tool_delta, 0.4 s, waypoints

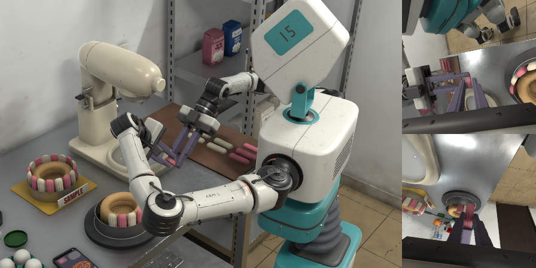R -43 1050 1496, -47 67 -57, 78 0 -63, 24. L -63 1028 1472, 42 75 52, -47 67 -58, 20. Camera 1204, 2 54 84, 100 -3 0

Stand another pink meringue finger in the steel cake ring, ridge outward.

R500500500500500500505 L500500500500500500492
